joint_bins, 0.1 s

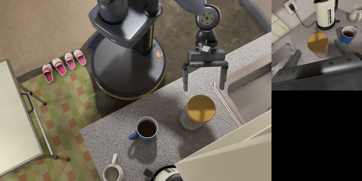R joints -83 29 74 -47 46 -112, 247 580 241, 59 49 -64, 63 -77 -1, 110. Torso joints 515. Camera 591 581 992, -25 -22 -94, -61 79 -2

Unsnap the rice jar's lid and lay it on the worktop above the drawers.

128 129 128 127 127 129 255 128
